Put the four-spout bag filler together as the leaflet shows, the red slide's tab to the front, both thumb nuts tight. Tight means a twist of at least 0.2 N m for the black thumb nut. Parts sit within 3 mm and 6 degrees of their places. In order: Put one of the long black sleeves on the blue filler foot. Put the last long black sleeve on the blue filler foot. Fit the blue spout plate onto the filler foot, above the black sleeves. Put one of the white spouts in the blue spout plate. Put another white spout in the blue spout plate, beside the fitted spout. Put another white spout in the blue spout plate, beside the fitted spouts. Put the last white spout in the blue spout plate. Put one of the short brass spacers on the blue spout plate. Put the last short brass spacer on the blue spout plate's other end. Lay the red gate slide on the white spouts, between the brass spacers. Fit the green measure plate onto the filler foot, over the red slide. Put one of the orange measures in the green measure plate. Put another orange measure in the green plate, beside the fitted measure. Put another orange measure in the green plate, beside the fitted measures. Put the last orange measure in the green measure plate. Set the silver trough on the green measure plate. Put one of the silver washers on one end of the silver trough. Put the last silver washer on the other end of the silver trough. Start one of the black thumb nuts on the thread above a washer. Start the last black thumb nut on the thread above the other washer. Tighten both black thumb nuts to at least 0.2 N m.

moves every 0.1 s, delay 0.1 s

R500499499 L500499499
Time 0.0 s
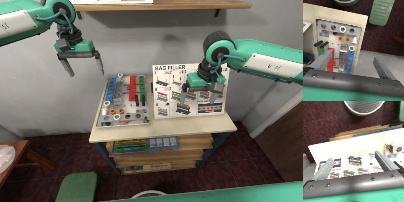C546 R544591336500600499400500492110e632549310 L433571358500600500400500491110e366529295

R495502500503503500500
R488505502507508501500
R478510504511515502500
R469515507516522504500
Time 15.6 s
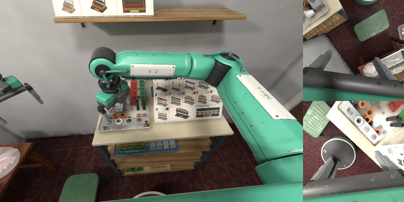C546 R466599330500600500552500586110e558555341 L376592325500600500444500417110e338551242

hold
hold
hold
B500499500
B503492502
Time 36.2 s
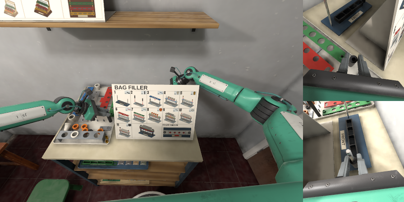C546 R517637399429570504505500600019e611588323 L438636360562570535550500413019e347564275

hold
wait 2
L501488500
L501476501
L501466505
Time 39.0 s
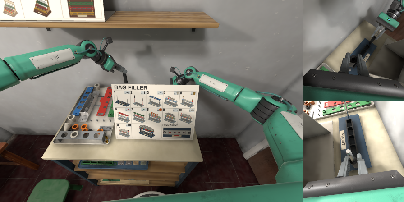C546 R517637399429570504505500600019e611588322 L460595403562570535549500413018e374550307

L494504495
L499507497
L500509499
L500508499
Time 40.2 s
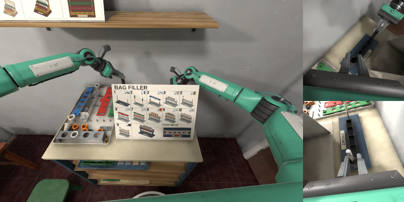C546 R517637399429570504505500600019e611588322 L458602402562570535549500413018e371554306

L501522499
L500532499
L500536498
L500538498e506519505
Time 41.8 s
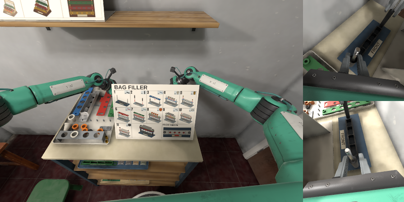C546 R517637399429570503505500600027e611588322 L458633402562570536549500413018e374570307

hold
hold
hold
hold
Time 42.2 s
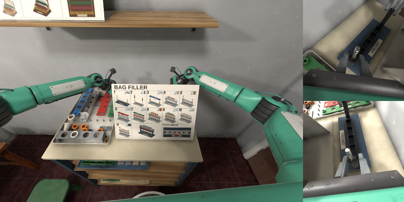C546 R517637399429570504505499600027e611588322 L458634401562570535549500413027e374570307

R500493498 L500491499
R500482498 L500479499
R501468498 L499465499
R503455498499501499500e504477504 L497454499500501501500
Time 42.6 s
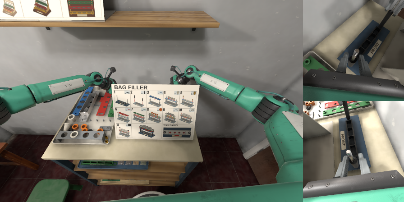C546 R517634399429570504505499600027e612587322 L458630401562570535549501413027e373568307

R511454496497503497500e508471503 L488456499499502504503
R523465493494506493500e512473499 L474472500499504508500
R533481490492508490500 L460494500498506512500
R539493489491510489500 L450511500498507516500
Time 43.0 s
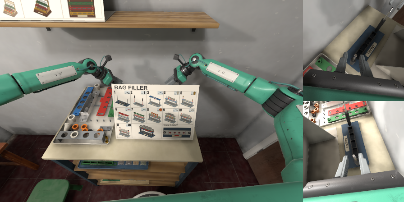C546 R522617398433574504509503599027e616576322 L452615401559574533546503411030e371559305

R541502488491511488500 L445521499498508517500
R542505488491511488500 L443523499497509517500
R541504488492512488500 L443523499496510517500e505498505
R541504488492512487500 L443523499496510517500
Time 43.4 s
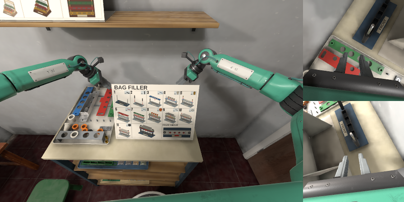C546 R539616394447585503526513596027e625570317 L430622402543587524534509406030e369558304

R542504488493513487500 L443522498495510517500
R542504488493513488500 L442524498495510517500
R542503489494513488500 L443522499494510517500
R542503489495513487500 L443522499494510516500
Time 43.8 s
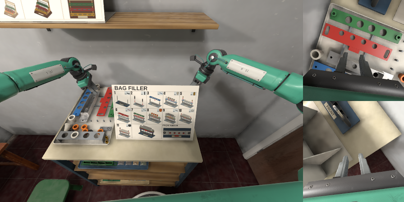C546 R557619389463593502546516587027e631566312 L405633401524596513518509402030e371559306

R542504488496513487500 L448521499494510514500
R542503488496514487500 L456522498495508512500
R542503488496514487500 L470522498496506509500
R542502488497514487500 L484521499498503505500
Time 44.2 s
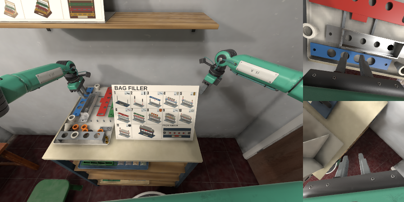C546 R575621384482598501565511575027e637563306 L383643401505600502503502400030e377564310

R537502489498512489500 L494516499
R529502491499509491500 L498507499
R518500495500506494500 L500501499500500501500
R508499497 L501499499
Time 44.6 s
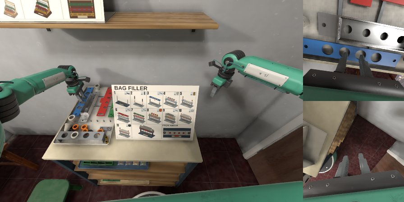C546 R590622380497600500578502562027e641561301 L379650401501600500500500400030e380568312

hold
hold
hold
hold
hold
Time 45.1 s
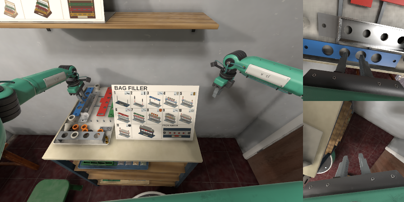C546 R592622380500600500580500560027e641561300 L379650402500600500500500400030e380568312

R498499499 L499499498
hold
L499499498
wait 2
L501504499501500500500
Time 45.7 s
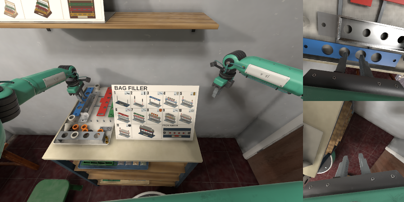C546 R592622380500600500580500560027e641561301 L379650401500600500500500400030e380568312

L502510501
L502512500
L501508500
hold
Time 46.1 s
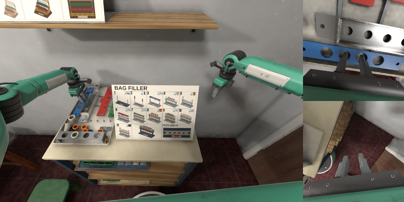C546 R592622380500600500580500560027e641561301 L379653402500600500500500400030e381570312

L500500498
L500499498500500500470
hold
hold
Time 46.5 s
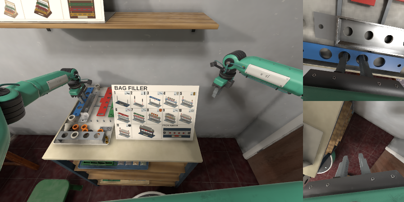C546 R592622380500600500580500560027e641561301 L379654402500600500500500400021e382571313

hold
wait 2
L500488498
L503475499500499500500
L513465499501494500500
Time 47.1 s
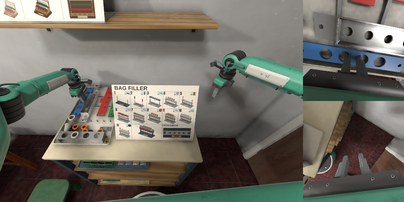C546 R592623380500600500580500560027e641561300 L379653402500600500500500400014e381570312

R500499498 L526462499500489500500e500475501
Re498497503 L538465500500485500500e506476506
L546470502500482500500e513481509
L550474503500480499500
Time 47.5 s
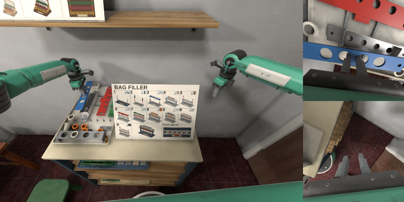C546 R592622380500600500580500560027e641560301 L389637402500600501514501401014e379558312

L550475503500479499500
L549474503500479500500
L549474503500480500500
L549474504500480499500
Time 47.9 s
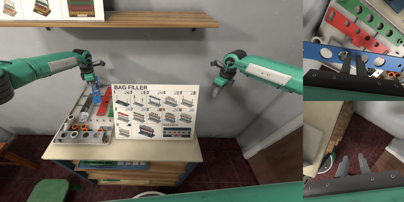C546 R592622380500600500580500560027e641559300 L410627404500600501543501410014e385551316

L550474504500480499500
L550476503500479500500
L551480503500479500500e536489514
L553486502500478500500
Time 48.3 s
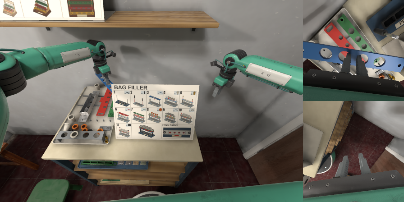C546 R592622380500600500580500560027e641559300 L431617406500600500568500427014e396546320

L554492500500478500500
L554497497500478499500
L553498494500477499500
L553499491500477500500
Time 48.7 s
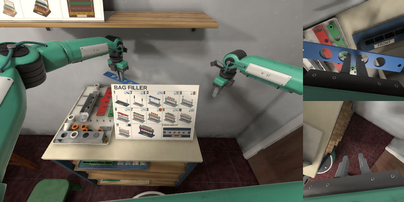C546 R592622380500600500580500560027e641559300 L454613407500600500588500452014e410543325

L553499489500478500500
L550498486500479500500
L544499485500481499500
L532500488501486499500
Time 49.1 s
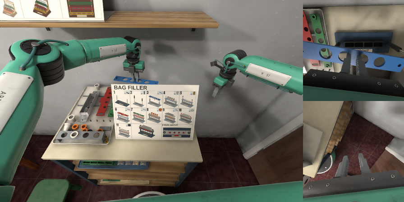C546 R592622380500600500580500560027e641559300 L477613403500600500599500483014e423542328

L518501492500492500500
L507501496500496500500
hold
L499499498
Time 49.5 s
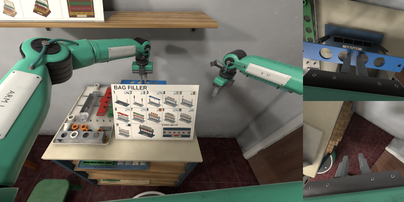C546 R591622380500600500580500560027e641559301 L486614400500600500600500498014e428542328

hold
L499499498
L499503498
L499507498
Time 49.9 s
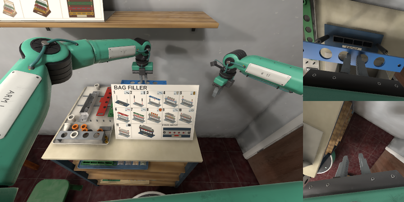C546 R592622380500600500580500560027e641559301 L487614400501600500600499498014e428542328

L499507498
L499506499
L499506499
L499506498500500501500
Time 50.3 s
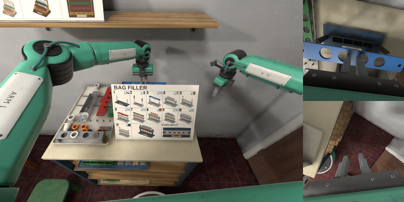C546 R592622380500600500580500560027e641559300 L487617399501600500600499498014e428543328

L499506498e508503501
L500506498
L499505498
L499505498
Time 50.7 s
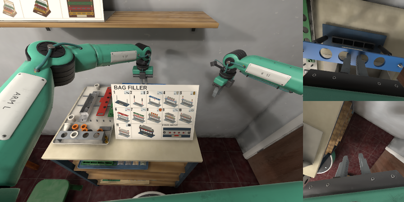C546 R592622380500600500580500560027e641559300 L487620399500600500600500498014e429544329

hold
hold
hold
L499500499
L499496499
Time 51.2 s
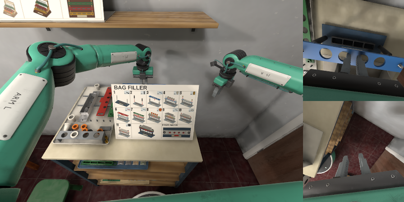C546 R592622380500600500580500560027e641559301 L487621400500600500600500498014e429544329

L499495499
hold
L499500498
L499502498
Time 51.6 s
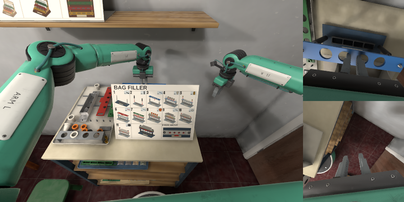C546 R592622380500600500580500560027e641559300 L487620400500600500600500498014e429544328

L499504499
L499503499
L499503499
hold
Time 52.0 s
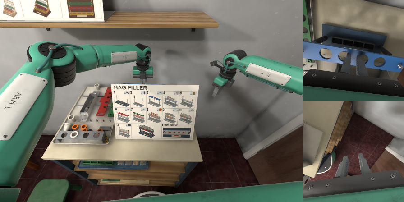C546 R592622380500600500580500560027e641559301 L487621400500600500600500498014e430544329

hold
L499500499
L499497498
L499496498
hold
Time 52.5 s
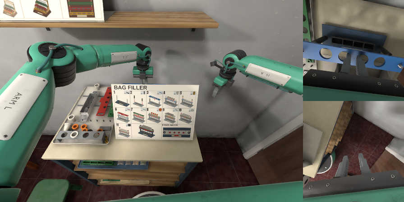C546 R592622380500600500580500560027e641559301 L487621400500600500600500498014e430544329

L499499498
L499502499
L499503499
L499503499
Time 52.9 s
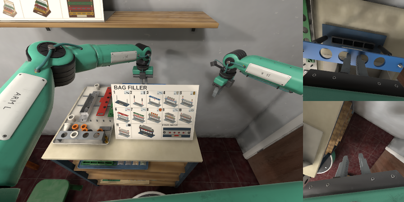C546 R592622380500600500580500560027e641559301 L487621400500600500600500498014e429544329

hold
hold
hold
L499500499
L499497499
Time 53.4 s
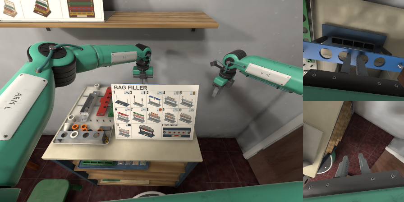C546 R592622380500600500580500560027e641559301 L487621400500600500600500498014e430545329

L499496498
L499497498
L499499498
L499502498
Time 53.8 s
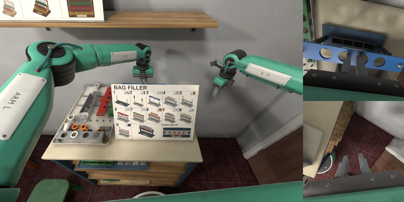C546 R592622380500600500580500560027e641559300 L487620400500600500600500498014e429544329

L499503499
L499503499
hold
hold
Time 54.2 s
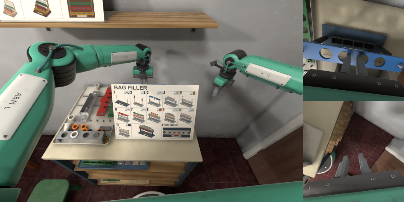C546 R592622380500600500580500560027e641559301 L487621400500600500600500498014e430545329

L499500499
L499497499
L499496499
L498497499
L498499498
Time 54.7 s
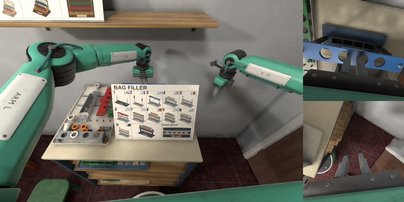C546 R592622380500600500580500560027e641559300 L487620400500600500600500498014e429544328

L499502498
L499503499
L499503499
L499501499
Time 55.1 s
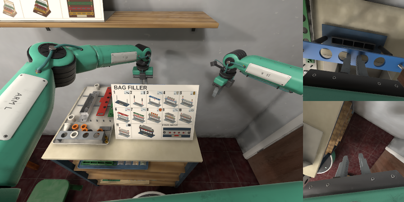C546 R592622380500600500580500560027e641559300 L486621400500600500600500498014e429545329

hold
hold
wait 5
L498507499
L499515498
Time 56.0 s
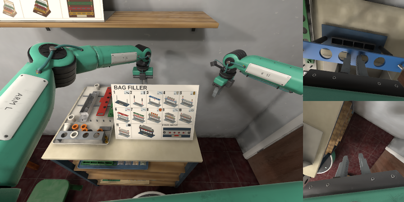C546 R592622380500600500580500560027e641559300 L486622400500600500600500498014e429545329

L499520498
L499520499
L499516498
L499509498
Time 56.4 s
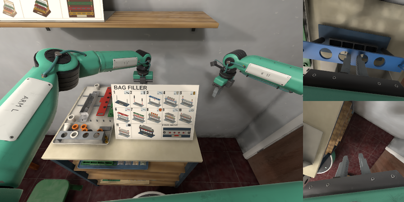C546 R592622380500600500580500560027e641559300 L486630400500600500600500498014e430550329

L499503498
hold
hold
L499499499500500500516
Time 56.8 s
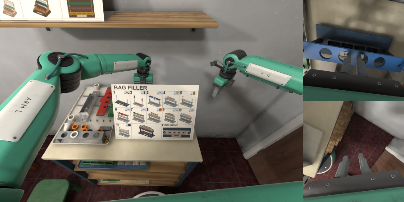C546 R592622380500600500580500560027e641559301 L486632400500600500600500498014e430551329

hold
hold
L499499498
L499493498
L498482499
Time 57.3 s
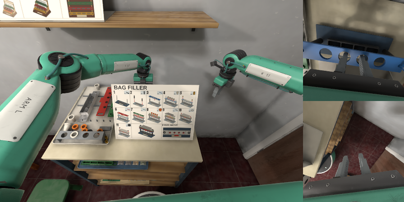C546 R592622380500600500580500560027e641559300 L486632400500600500600500498030e431551329

L492469499
L480461497500502500500
L466463496500503500518
L455473496500505500500
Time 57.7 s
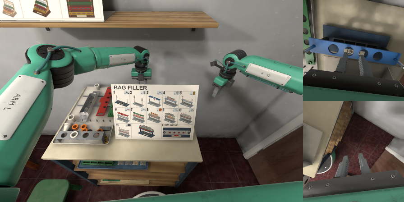C546 R591622380500600500580500560027e640559300 L483621399499600500600501497030e426544328

L449484494500505500500
L450491491500505500500e462491489
L452498487500506500500e463493488
L456504483499506500500
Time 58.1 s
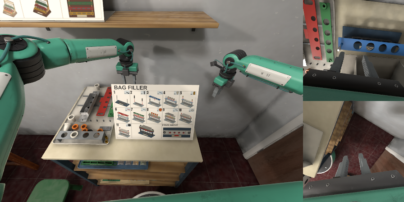C546 R592622380500600500580500560027e641559300 L463613397500600501599501490048e409538324

L456509478499506500500
L454513474500507500500
L454515470500507500500
L456515467500506500500
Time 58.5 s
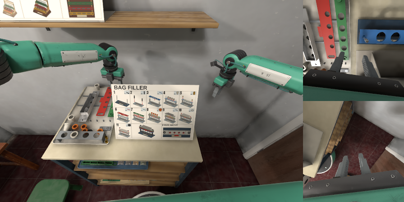C546 R592622380500600500580500560027e641559300 L445617389500600501598501480048e391537316

L459515464499507500500
L462515461499507499500e463501472
L464514459500507500500e465502471
L466514458500506500500e466504469
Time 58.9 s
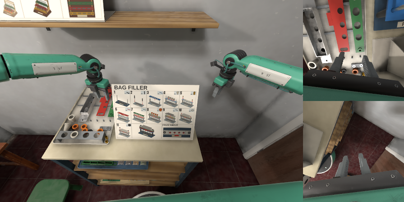C546 R592622380500600500580500560027e641559301 L427624374500600500596500471048e374537305

L468515456499506500500
L469514455499507500500e466513464
L470514454500507500500e466519461
L471514453500506500500e468518458
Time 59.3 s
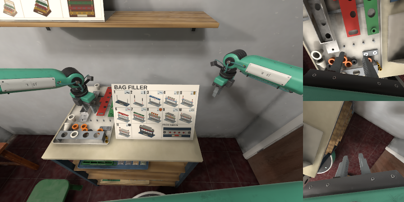C546 R592621380500600500580500560027e641559301 L414630356500600501592500461048e358540290

L473514454499506500500e471520457
L474514455499506500500e474522456
L478512462500505500500
L485510474500503500500
